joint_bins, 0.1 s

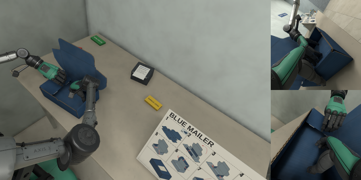R joints 51 26 -68 71 86 -56 -56, 482 -28 16, -3 1 -100, 9 100 1, 79, tips 15 -2 124, 21 93 125, 4 90 124, -13 95 122, -27 93 108. L joints 20 32 -28 92 79 -58 -86, 477 93 54, 36 -23 -90, 6 97 -22, 51, tips 16 10 124, 21 -59 127, 4 -53 124, -13 -55 121, -28 -57 109. Torso joints 319. Base. Camera 137 -512 775, 59 25 -76, 52 -84 13

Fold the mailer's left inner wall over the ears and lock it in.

128 128 128 128 128 128 128 209 128 128 128 128 128 128 128 128 128 128 128 128 128 128 128 122 130 130 132 127 136 118 124 128 128 128 128 128 128 128 127 129 128 128 128 128 128 128 128 128 128 128
